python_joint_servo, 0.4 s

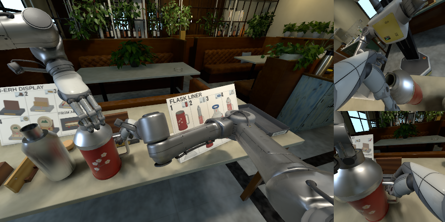R joints 67 39 -69 136 27 -80 128, 534 77 143, 7 64 -77, 100 -10 0, 0, tips 19 52 132, 18 61 137, 6 44 130, -11 46 60. L joints 109 63 -83 97 153 -91 -86, 524 159 273, 0 0 -100, 81 59 0, 104, tips 7 24 126, 25 -128 125, 7 -127 126, -11 -127 122. Torso joints 621. Base. Camera 142 -22 519, 81 -21 -55, -25 -97 0
right.servo_j([1.168, 0.685, -1.206, 2.369, 0.475, -1.401, 2.228])
right.gripper.move(0.000)
right.move_thumb(0.019, 0.052, 0.132)
right.move_index(0.018, 0.061, 0.137)
right.move_middle(0.006, 0.044, 0.130)
right.move_ring(-0.011, 0.046, 0.060)
left.servo_j([1.897, 1.093, -1.453, 1.688, 2.664, -1.589, -1.496])
left.gripper.move(0.104)
left.move_thumb(0.007, 0.024, 0.126)
left.move_index(0.025, -0.128, 0.125)
left.move_middle(0.007, -0.127, 0.126)
left.move_ring(-0.011, -0.127, 0.122)
torso.move(0.621)
base.move(0.000, 0.000, 0.000)

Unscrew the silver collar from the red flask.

right.servo_j([1.170, 0.685, -1.205, 2.369, 0.479, -1.404, 2.229])
right.move_thumb(0.021, 0.076, 0.119)
right.move_index(0.021, 0.038, 0.128)
right.move_middle(0.005, 0.040, 0.127)
right.move_ring(-0.011, 0.046, 0.061)
left.servo_j([1.918, 1.088, -1.428, 1.650, 2.684, -1.638, -1.475])
left.move_thumb(0.007, 0.025, 0.125)
left.move_index(0.025, -0.127, 0.125)
left.move_ring(-0.011, -0.128, 0.123)
